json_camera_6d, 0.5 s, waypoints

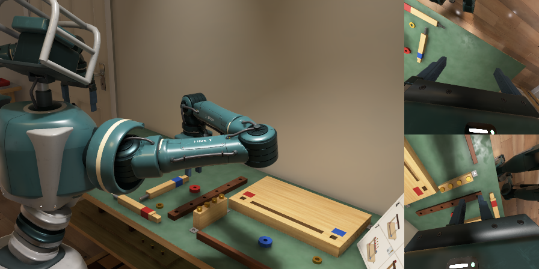R -27 108 1291, -2 93 36, -76 22 -61, 29. L -428 -103 1494, -2 93 36, -89 -18 42, 110. Base. Camera 764, 2 -93 -36
{"right": {"position": [-0.027, 0.108, 1.291], "rotation": [0.646, 0.289, -0.707, -0.763, 0.219, -0.608], "gripper": 0.029}, "left": {"position": [-0.428, -0.103, 1.494], "rotation": [-0.451, 0.317, -0.835, -0.893, -0.176, 0.415], "gripper": 0.110}, "base": [0.000, 0.000, 0.000]}

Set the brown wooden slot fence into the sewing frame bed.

{"right": {"position": [0.028, 0.171, 1.240], "rotation": [-0.357, 0.328, -0.875, -0.934, -0.144, 0.328], "gripper": 0.029}, "left": {"position": [-0.428, -0.103, 1.494], "rotation": [-0.451, 0.317, -0.834, -0.893, -0.177, 0.415], "gripper": 0.110}, "base": [0.000, 0.000, 0.000]}
